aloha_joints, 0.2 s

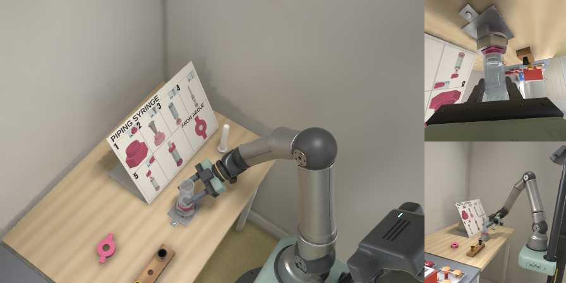R joints 22 18 0 136 84 62 -150, 460 42 119, 44 77 -47, -87 50 0, 45. Torso joints 428. Camera 147 532 1300, 25 -50 -83, -83 -56 8
[0.384, 0.309, 0.005, 2.368, 1.459, 1.075, -2.614, 0.41, 0.428]

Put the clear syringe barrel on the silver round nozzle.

[0.384, 0.309, 0.005, 2.368, 1.459, 1.075, -2.614, 0.56, 0.428]
